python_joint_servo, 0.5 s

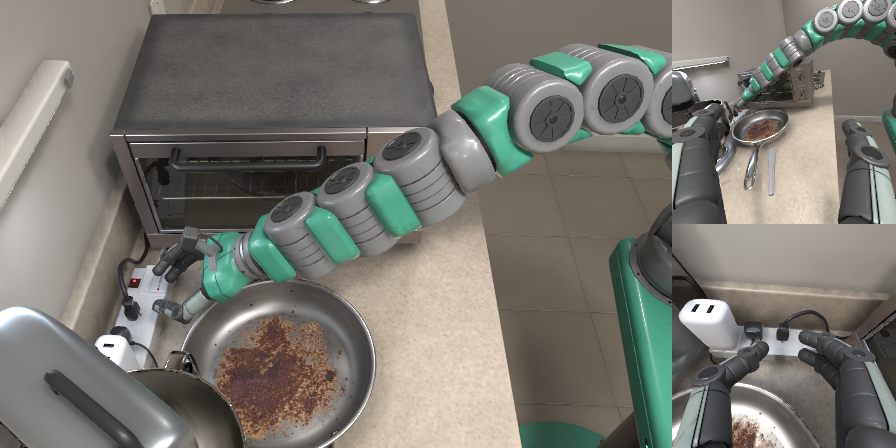R joints -43 14 16 18 90 -8 -20, 865 77 1019, 83 8 -55, 18 -98 12, 32, tips 0 -26 145, 12 24 146, -12 24 147. L joints 51 6 27 26 22 33 -40, 401 383 1163, 46 -88 -7, -87 -44 -22, 126, tips 0 75 145, 12 -74 147, -12 -74 147. Camera 565 481 1684, 10 -64 -76, -99 -17 1
right.servo_j([-0.754, 0.237, 0.272, 0.315, 1.579, -0.147, -0.355])
right.gripper.move(0.032)
right.move_thumb(0.000, -0.026, 0.145)
right.move_index(0.012, 0.024, 0.146)
right.move_middle(-0.012, 0.024, 0.147)
left.servo_j([0.884, 0.111, 0.475, 0.449, 0.391, 0.572, -0.694])
left.gripper.move(0.126)
left.move_thumb(0.000, 0.075, 0.145)
left.move_index(0.012, -0.074, 0.147)
left.move_middle(-0.012, -0.074, 0.147)

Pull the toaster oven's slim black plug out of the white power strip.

right.servo_j([-0.752, 0.260, 0.273, 0.296, 1.635, -0.133, -0.413])
right.gripper.move(0.033)
right.move_thumb(0.000, -0.026, 0.146)
right.move_index(0.012, 0.024, 0.147)
